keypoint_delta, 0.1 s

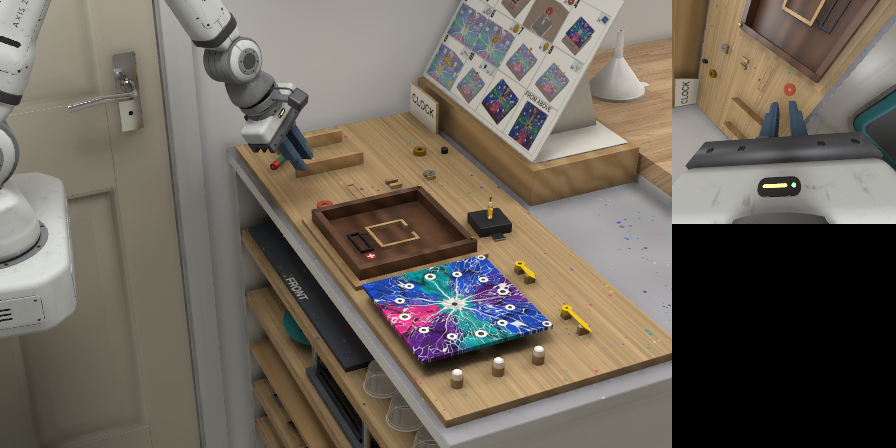R -74 836 1641, 43 87 23, -44 42 -79, 14. Base. Camera 952, -1 51 86, 100 2 0

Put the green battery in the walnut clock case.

R500503564471520485470511482 B500500500
